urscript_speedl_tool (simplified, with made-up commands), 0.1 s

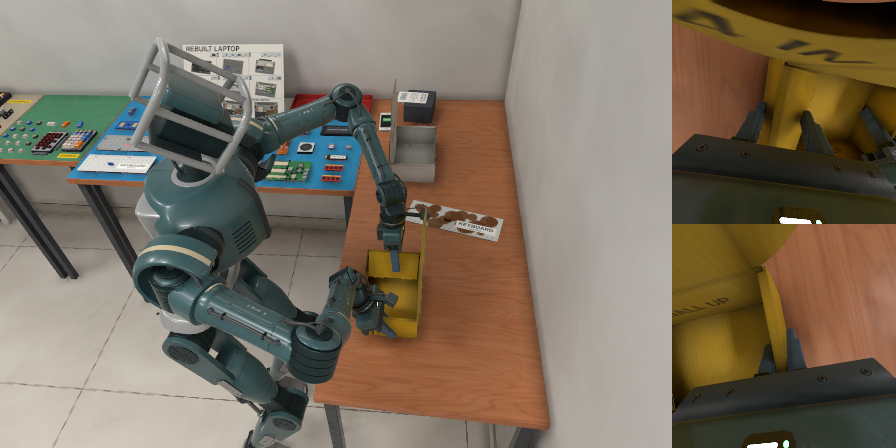R 51 1078 707, 50 86 -8, -16 0 -99, 9. L 83 1046 909, 6 96 -27, -18 -26 -95, 49. Base. Camera 1099, -6 70 71, 100 8 0

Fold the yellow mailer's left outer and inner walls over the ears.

right: speedl(in_tool([0.000, 0.000, 0.000, 0.00, 0.00, 0.00]), a=5)
right: rq_move(255)
left: speedl(in_tool([-0.009, -0.009, 0.024, 0.30, 0.26, 0.03]), a=5)
left: rq_move(144)
set_base([0.000, 0.000, 0.00])
